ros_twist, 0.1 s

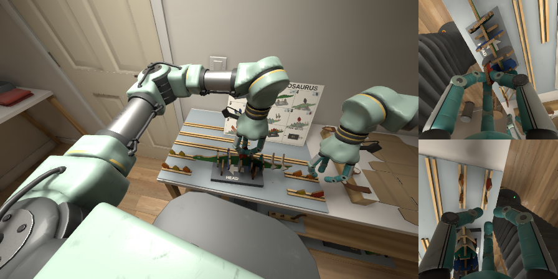R 442 -246 160, -16 -9 -98, -97 21 14, 24, tips 0 -20 146, 17 10 147, -17 10 146. L 414 15 204, -5 0 -100, 97 25 -5, 1, tips 0 11 145, 5 -5 143, -5 -5 143. Base. Camera 100 27 586, 62 23 -75, 35 -94 0

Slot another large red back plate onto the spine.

right_twist: {linear: {x: -0.027, y: -0.110, z: -0.087}, angular: {x: 0.23, y: -0.29, z: 0.68}}
right_gripper: {position: 0.024}
right_thumb: {thumb_x: 0.000, thumb_y: 0.000, thumb_z: 0.000}
right_index: {index_x: 0.000, index_y: 0.000, index_z: 0.000}
right_middle: {middle_x: 0.000, middle_y: 0.000, middle_z: 0.000}
left_twist: {linear: {x: 0.000, y: 0.000, z: 0.000}, angular: {x: 0.00, y: 0.00, z: 0.00}}
left_gripper: {position: 0.022}
left_thumb: {thumb_x: 0.000, thumb_y: 0.000, thumb_z: 0.000}
left_index: {index_x: 0.000, index_y: 0.000, index_z: 0.000}
left_middle: {middle_x: 0.000, middle_y: 0.000, middle_z: 0.000}
cmd_vel: {linear: {x: 0.000, y: 0.000}, angular: {z: 0.00}}
